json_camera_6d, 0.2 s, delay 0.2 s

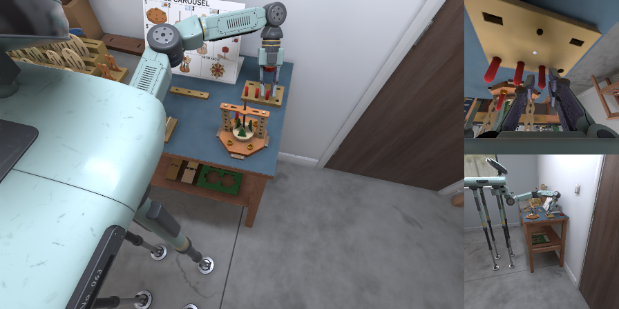R 134 -239 878, 0 89 46, 100 -1 1, 26. Base. Camera 1541, 0 -51 -86
{"arm": {"position": [0.134, -0.239, 0.878], "rotation": [-0.015, -0.462, 0.887, 1.000, -0.010, 0.012], "gripper": 0.026}, "base": [0.000, 0.000, 0.000]}

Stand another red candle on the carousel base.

{"arm": {"position": [0.134, -0.236, 0.883], "rotation": [-0.015, -0.462, 0.887, 1.000, -0.011, 0.012], "gripper": 0.007}, "base": [0.000, 0.000, 0.000]}
